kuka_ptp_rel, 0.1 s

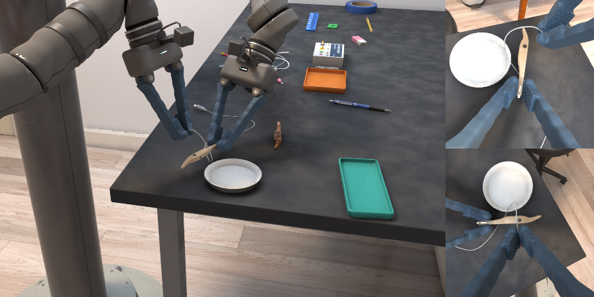R joints 36 29 -62 128 79 -139 129, 429 -101 72, 38 -4 -92, -9 -100 0, 0. L joints 57 30 -81 92 109 -64 146, 470 -36 31, -13 -62 -78, -98 21 0, 6. Camera 870 -792 487, -40 78 -48, 89 46 0

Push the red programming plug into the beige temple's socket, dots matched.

R: PTP_REL {A1 -1.19, A2 0.50, A3 -2.59, A4 -0.15, A5 -8.02, A6 3.45, A7 -1.01}
L: PTP_REL {A1 0.00, A2 0.02, A3 0.05, A4 -0.10, A5 0.11, A6 -0.07, A7 -0.12}
L: GRIP(0.1)
